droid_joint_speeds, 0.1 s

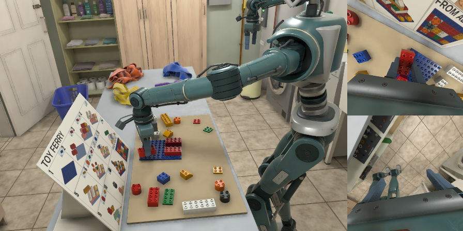R joints -13 117 19 123 -65 80 -142, 346 -333 249, 0 0 -100, 0 -100 0, 110. L joints 94 74 -113 75 -84 71 -131, 442 538 60, 1 0 -100, 75 -67 1, 31. Torso joints 437. Base. Camera -108 1189 644, 48 -74 -47, -85 -52 -5

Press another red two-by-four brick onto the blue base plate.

[0.00, -0.01, 0.02, -0.01, 0.00, 0.02, 0.00, 0.00, 0.38, -0.25, -0.42, 0.43, 0.00, -0.08, -0.05, 0.81, -0.005, 0.000, 0.000, 0.00]
